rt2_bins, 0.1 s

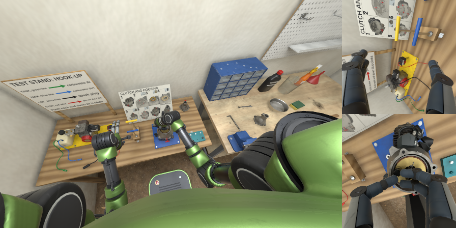R 477 -21 971, 15 1 -99, -26 -96 -5, 2, tips 0 -10 130, 12 11 132, -12 7 130. L 447 248 1077, 76 5 -64, -64 -4 -76, 126, tips 0 75 145, 12 -74 147, -12 -74 147. Base. Head -12 58. Camera 99 -14 1764, 52 -11 -85, -21 -98 0

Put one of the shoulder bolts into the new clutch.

0 128 129 129 128 128 128 255 128 128 128 128 128 128 128 128 128 128 128 128 128 128 128 0 128 128 128 128 128 128 128 128 128 128 128 128 128 128
